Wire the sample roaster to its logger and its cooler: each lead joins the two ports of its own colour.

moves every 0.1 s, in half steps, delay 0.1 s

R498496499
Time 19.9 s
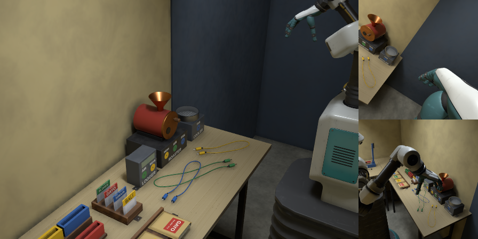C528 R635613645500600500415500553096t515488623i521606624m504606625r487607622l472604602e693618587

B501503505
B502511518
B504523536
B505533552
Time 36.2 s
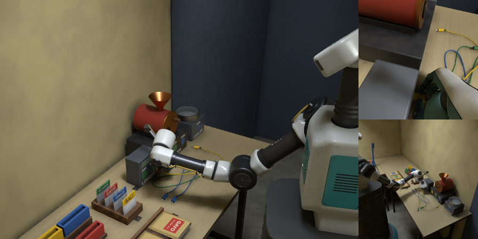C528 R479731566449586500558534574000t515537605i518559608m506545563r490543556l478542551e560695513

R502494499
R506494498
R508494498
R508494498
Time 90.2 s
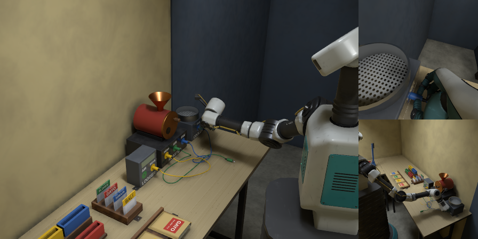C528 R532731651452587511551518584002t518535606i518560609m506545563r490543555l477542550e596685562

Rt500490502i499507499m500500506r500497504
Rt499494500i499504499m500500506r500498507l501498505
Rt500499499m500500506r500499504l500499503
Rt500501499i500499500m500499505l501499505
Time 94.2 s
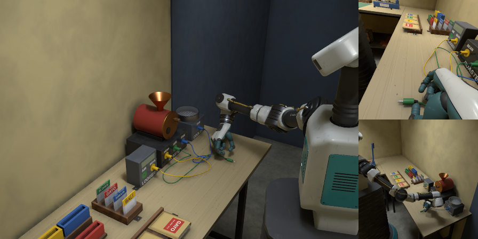C528 R559734601529588463422500438013t518527606i517567608m506543574r490540566l479539559e602673571

hold
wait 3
R503494495
hold
hold
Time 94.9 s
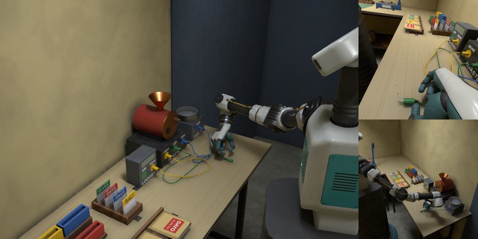C528 R559734601530588463422500437013t518527606i517567608m506543574r490540566l479539559e602673571

hold
R506502492
R511510487502502501500
R515522481
R519528480
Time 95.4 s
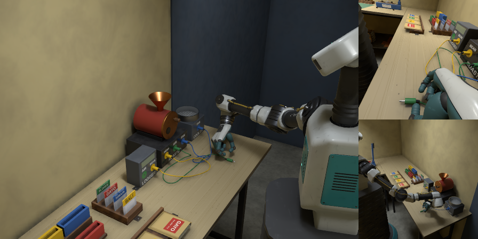C528 R560735600529588463422500437013t518527606i517567608m506543574r490540566l479539559e604674571

R513530482
R507524488
R502516493
R501506498
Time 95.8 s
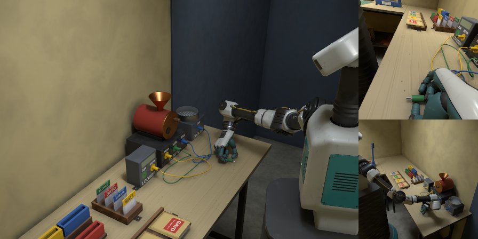C528 R562742598529588463422500438013t518527606i517567608m506543574r490540566l479539559e608676570

hold
Rt499500500m500501501
hold
hold
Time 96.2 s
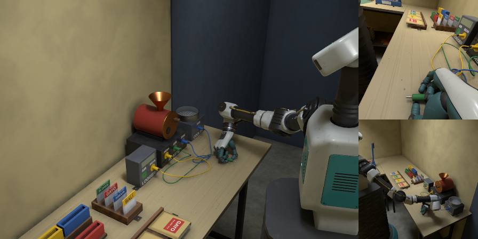C528 R562743598529589464422500438013t518527606i517567608m506543574r490540566l479539559e606677569

hold
Rt499500500
R503498495t499505500i500495500
R503496495
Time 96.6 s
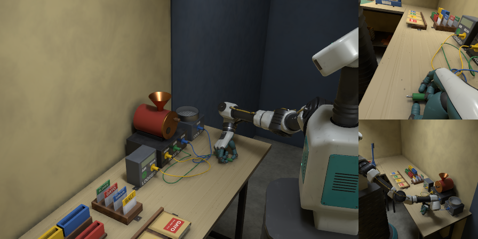C528 R562743598529589464422500438013t518527606i517567608m506544574r490540566l479539559e606677569

R503494495i501495500
R501492496t500502500i501495500
R501494496t500501500i500495500
R501496496t500502500i500495500
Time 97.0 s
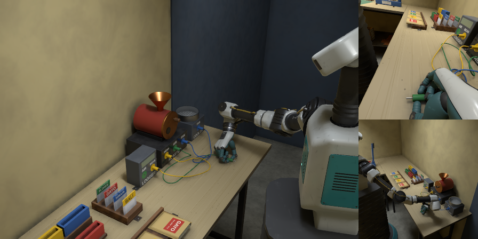C528 R562742598529589464422500438006t517532606i518561608m506544574r490540566l479539559e607677570

R501498496t500501499i500497499
Rt501506497i501494496m500500497r500501498l500500498
Rt501510495i502490494r500500497l501500497
Rm500500497r500500497
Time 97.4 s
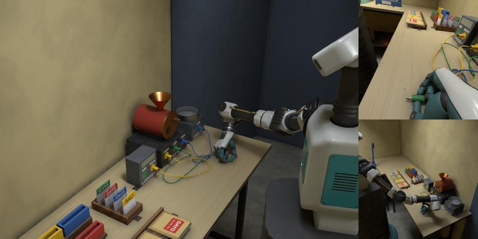C528 R562742598529589464422500438004t517532606i518558608m506544574r490540566l478539559e607677569

Rm500500497r500500497l501501497
Rm500500497r500500497
R503492495502502499500m500500497r500500497l500500498
R501486496m500500497r500500497l500500498
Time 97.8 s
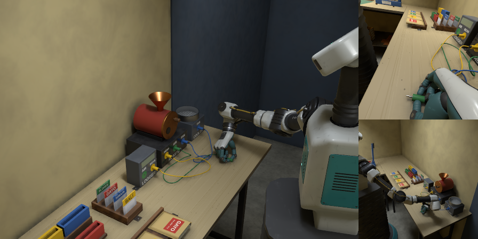C528 R562743598529589464422500438002t518533606i519557607m507544569r490540562l479540555e607677569

R499474496501506498500
R494462493503514495500i502492497m500500497r500501497l500501498
R488452489504526491500
R479446483504540484500i501492496m500500497l500501498
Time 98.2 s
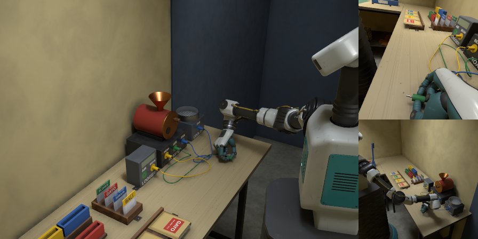C528 R561739597529588463419502442002t518533606i519557607m507544566r490540559l479540553e612674571

R471446477503550480500
R466452474502556479500m500501498r500501499l500501499
R459462472502558479500
R451472468500560477500
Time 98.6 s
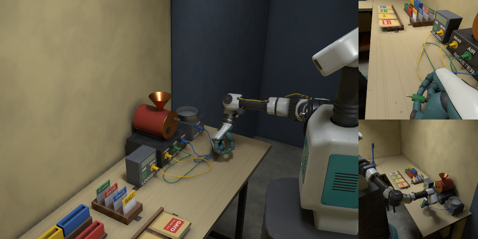C528 R556729594527586456406515470002t518534607i519557607m507544563r490541557l478541551e624663576

R446482464498560478500r500501499
R443492462494560481500
R441496461495562483500
R441498461494562485500
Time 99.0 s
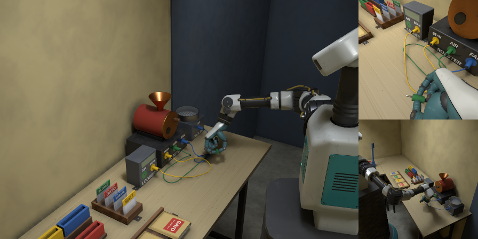C528 R544725587520581445405530510002t518534607i519557607m507545563r490542556l478542551e627656578

R440498459492562486500
R438498458492562488500
R438498458493562491500
R440500457496562493500
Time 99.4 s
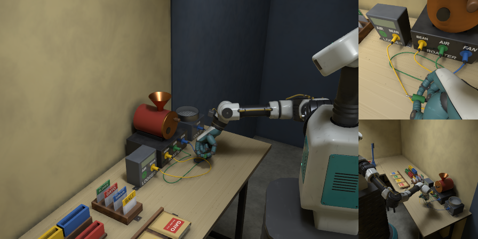C528 R531725579502577436421541546002t518534607i519557607m507545563r490542556l478542551e627666574

R439500455496564495500
R439498453499566496500
R439496453501566498500
R439496453504564499500
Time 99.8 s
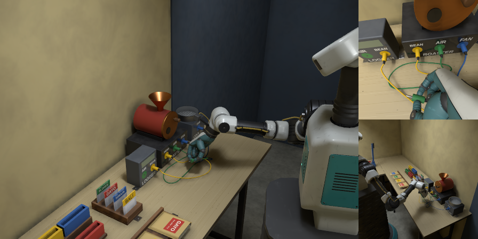C528 R518725570477575439450545574002t518534607i519557607m507545563r490542556l478542551e621687562

R439498453508562498500
R438498451510562497500
R441500453511562495500
R441504454513562494500
